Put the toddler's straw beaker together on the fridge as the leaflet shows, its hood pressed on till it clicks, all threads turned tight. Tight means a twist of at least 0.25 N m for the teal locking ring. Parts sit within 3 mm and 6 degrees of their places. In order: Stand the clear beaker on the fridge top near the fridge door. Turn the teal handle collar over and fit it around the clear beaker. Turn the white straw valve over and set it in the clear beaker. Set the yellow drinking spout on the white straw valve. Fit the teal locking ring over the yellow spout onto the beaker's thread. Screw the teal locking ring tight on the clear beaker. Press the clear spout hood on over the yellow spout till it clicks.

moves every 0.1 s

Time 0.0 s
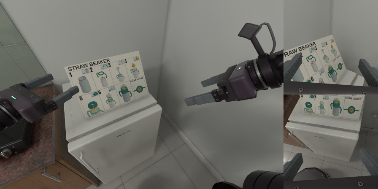C543 R541558314446573541566507575110e629555259 L439556322544507589589505455110e388601209

R500499499 L500499499
R500498499 L500497499
R500493499e500493500 L500493499e500493500
R500486498e500486499 L500487498e501487499
R500480498e500481501 L500480498e500481500
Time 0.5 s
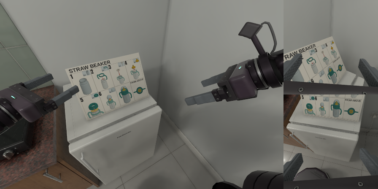C543 R541558314446574541566507575110e629556259 L439555322544507589589505455110e387601209

R500475498e499478505 L500475498e498477503
R500474499e499476504 L500474499e497475503
R500476499e500476502 L500476499e498477502
R500478499e500478501 L500478499e499479501
R500480499e500481500 L500480498e501481499
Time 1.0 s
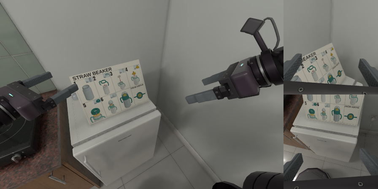C543 R541557314446574541566507575110e629555260 L439554322544507589589505455110e386600210

R500480499e500480500 L500479498e500480500
R500479499e500479500 L500479499e500479500
R500478498e500479501 L500479499e500479500
R500478498e500479501 L500479499e500479500
R500479499e500479501 L500479498e500479500
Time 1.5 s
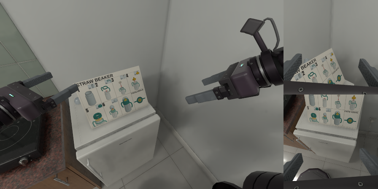C543 R541557314446574541566507575110e629555260 L439554322544507589589505455110e386600210

R500480499e500480501 L500479498e500480500
R500482498e500481500 L500481498e501482499
R500486498e501483495 L500486499e504485497
R500492499e501489495 L500492499e503491497
Re500496498
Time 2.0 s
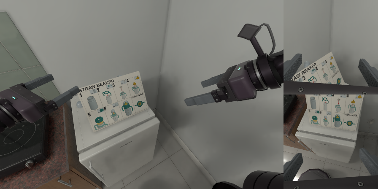C543 R541559314446574541566507575110e629555259 L439556322544507589589505455110e388601209

hold
hold
hold
hold
B501499504
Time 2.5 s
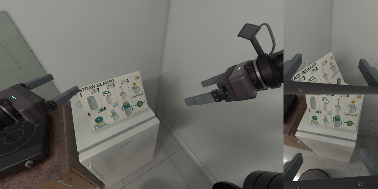C543 R541559314446574541566507575110e629555258 L439556322544507589589505455110e388600209

B503496513
B505492526
B508489539
B511486550
B513484559
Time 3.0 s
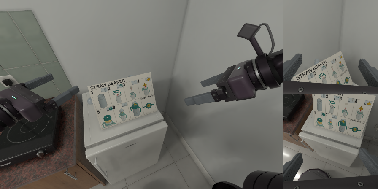C543 R541559314446573541566507575110e629555255 L439556323544507589589505455110e387600211

B514482567
B515480572
B516479575
B516480574
B515481572
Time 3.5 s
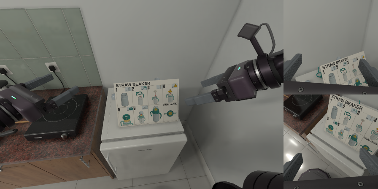C543 R541559314446573541566507575110e629555254 L439556322544507589589505455110e386600211

B514482567
B513483560
B511486550
B508489540
B506492528
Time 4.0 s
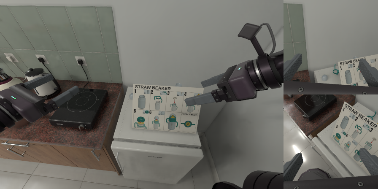C543 R541559314446574541566507575110e629555256 L439556322544507589589505455110e387600209

B503496515
B501498507
B500496511
B500492524
B500487537
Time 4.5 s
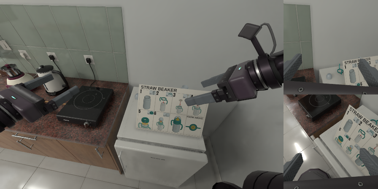C543 R541558314446574541566507575110e630555257 L439556322544507589589505455110e387601211

B500483548
B500480558
B501478566
B501476571
B501475574
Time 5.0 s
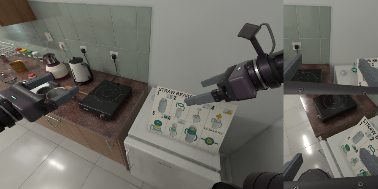C543 R541559314446574541566507575110e629555255 L439556322544507589589505455110e386600212

B501475575
B501476573
B501477569
B501479563
B501481555
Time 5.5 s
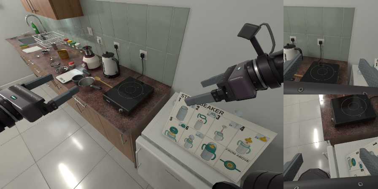C543 R541559314446574541566507575110e628555256 L439556322544507589589505455110e386600211

B500485544
B500489533
B500493521
B500497509
hold
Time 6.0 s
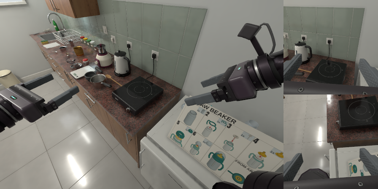C543 R541559314446574541566507575110e629555259 L439556322544507589589505455110e387600208

hold
R507497510500502500464 B500500500
R516496523500505500500e500492499 Le500500501
R525496533500509500500e500489495
R532497539501512499500e500488495
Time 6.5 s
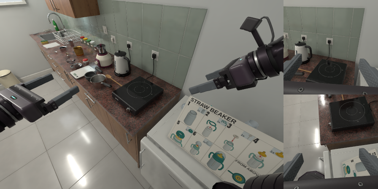C543 R549557326450574545573507568101e629552258 L439556322544507589589505455110e388601209

R538499539501515499500e499487492
R541502535501517499500e500484482
R542506529501518499500e499480474
R542510524501518499500e497477470
R541512519502519499500e495477469
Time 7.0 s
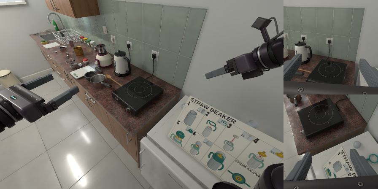C543 R571561344468574559591506542074e628543247 L439556322544507589589505455110e387601208

R540515514502519499500e494483475
R538518510501519499500
R537520507501519499500
R537521504501519499500
R536522502501519499500
